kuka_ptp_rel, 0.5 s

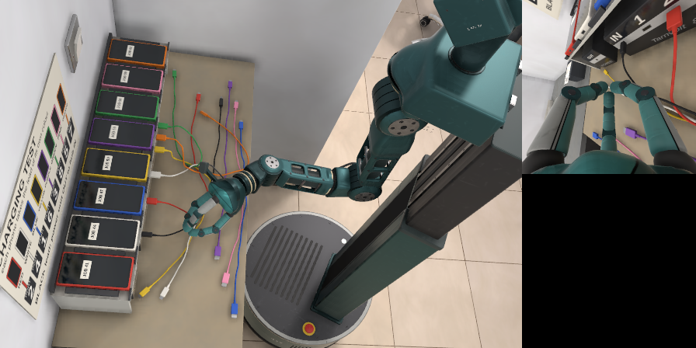R joints -25 -13 115 100 -40 88, 381 309 94, 39 82 -42, -15 -39 -91, 5, tips 0 -11 152, 9 5 152, -10 6 152. Torso joints 663. Base. Camera 205 733 1228, 7 -49 -87, -89 -41 17

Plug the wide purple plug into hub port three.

PTP_REL {A1 14.74, A2 7.47, A3 -8.15, A4 0.84, A5 -36.58, A6 7.51}
GRIP(5.7)
